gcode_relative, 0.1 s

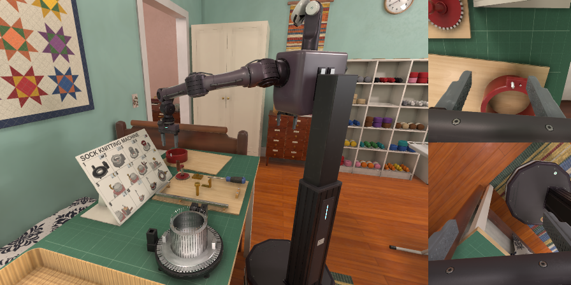R 324 -180 217, 0 0 -100, -98 -17 0, 110. L 459 564 155, 0 -1 -100, 75 67 0, 70. Base. Camera -707 867 560, 85 -43 -32, -45 -89 0

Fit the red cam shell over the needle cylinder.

T2 G91 G1 X17.6 Y-2.5 Z-3.2 A0.0 B0.0 C-0.2 S70.4
